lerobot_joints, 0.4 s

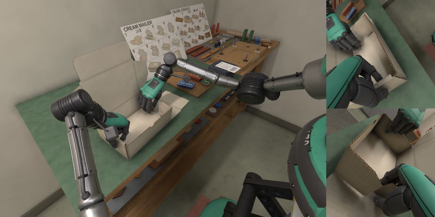R joints 50 18 -27 70 69 -82 -70, 583 -97 17, 13 8 -99, 4 100 9, 6, tips 15 38 122, 20 62 125, 4 57 125, -13 54 122, -27 57 109. L joints 51 25 -31 86 65 -94 -57, 530 125 51, 7 15 -99, -2 99 15, 0, tips 15 -35 124, 17 -54 123, 6 -46 68, -10 -40 59, -21 -39 53. Torso joints 249. Base. Camera 213 290 477, 47 -60 -65, -79 -61 -1
{"right_j1.pos": 50.3, "right_j2.pos": 18.4, "right_j3.pos": -26.8, "right_j4.pos": 69.9, "right_j5.pos": 68.8, "right_j6.pos": -82.2, "right_j7.pos": -69.9, "right_grip.pos": 6, "right_thumb_x.pos": 15.1, "right_thumb_y.pos": 38.2, "right_thumb_z.pos": 122.5, "right_index_x.pos": 20.4, "right_index_y.pos": 61.9, "right_index_z.pos": 124.8, "right_middle_x.pos": 4.1, "right_middle_y.pos": 56.8, "right_middle_z.pos": 124.7, "right_ring_x.pos": -12.7, "right_ring_y.pos": 54.4, "right_ring_z.pos": 121.5, "right_little_x.pos": -27.5, "right_little_y.pos": 57.0, "right_little_z.pos": 108.9, "left_j1.pos": 50.6, "left_j2.pos": 24.8, "left_j3.pos": -31.3, "left_j4.pos": 86.0, "left_j5.pos": 64.9, "left_j6.pos": -94.4, "left_j7.pos": -56.6, "left_grip.pos": 0, "left_thumb_x.pos": 15.1, "left_thumb_y.pos": -35.1, "left_thumb_z.pos": 124.0, "left_index_x.pos": 17.0, "left_index_y.pos": -54.2, "left_index_z.pos": 123.1, "left_middle_x.pos": 6.3, "left_middle_y.pos": -46.5, "left_middle_z.pos": 67.7, "left_ring_x.pos": -9.7, "left_ring_y.pos": -40.0, "left_ring_z.pos": 58.9, "left_little_x.pos": -21.2, "left_little_y.pos": -39.3, "left_little_z.pos": 53.3, "t1.pos": 248.6, "forward.pos": 0.0, "left.pos": 0.0, "turn_left.pos": 0.0}

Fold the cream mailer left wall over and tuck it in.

{"right_j1.pos": 50.3, "right_j2.pos": 17.9, "right_j3.pos": -27.7, "right_j4.pos": 67.0, "right_j5.pos": 67.7, "right_j6.pos": -81.5, "right_j7.pos": -71.5, "right_grip.pos": 10, "right_thumb_x.pos": 15.1, "right_thumb_y.pos": 34.5, "right_thumb_z.pos": 123.3, "right_index_x.pos": 20.4, "right_index_y.pos": 59.4, "right_index_z.pos": 124.7, "right_middle_x.pos": 4.1, "right_middle_y.pos": 56.9, "right_middle_z.pos": 124.8, "right_ring_x.pos": -12.7, "right_ring_y.pos": 54.3, "right_ring_z.pos": 121.5, "right_little_x.pos": -27.6, "right_little_y.pos": 56.9, "right_little_z.pos": 108.9, "left_j1.pos": 49.0, "left_j2.pos": 24.4, "left_j3.pos": -31.4, "left_j4.pos": 83.2, "left_j5.pos": 64.9, "left_j6.pos": -91.8, "left_j7.pos": -59.3, "left_grip.pos": 0, "left_thumb_x.pos": 16.7, "left_thumb_y.pos": -49.3, "left_thumb_z.pos": 119.1, "left_index_x.pos": 18.1, "left_index_y.pos": -47.0, "left_index_z.pos": 120.7, "left_middle_x.pos": 6.3, "left_middle_y.pos": -46.3, "left_middle_z.pos": 64.5, "left_ring_x.pos": -9.8, "left_ring_y.pos": -41.4, "left_ring_z.pos": 56.9, "left_little_x.pos": -21.1, "left_little_y.pos": -40.1, "left_little_z.pos": 52.3, "t1.pos": 247.1, "forward.pos": 0.0, "left.pos": 0.0, "turn_left.pos": 0.0}
